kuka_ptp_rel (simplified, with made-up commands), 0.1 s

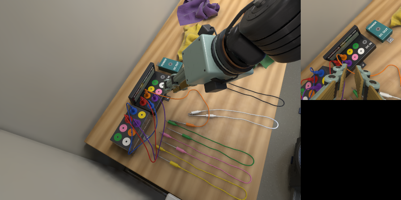R joints -21 47 99 -74 13 -35, 960 286 156, 54 -2 -84, -67 -61 -42, 22. Torso joints 183. Base. Camera 825 552 615, 34 -36 -87, -87 -47 -14

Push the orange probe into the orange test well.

PTP_REL {A1 -0.46, A2 -0.18, A3 1.18, A4 -7.15, A5 0.72, A6 6.14}
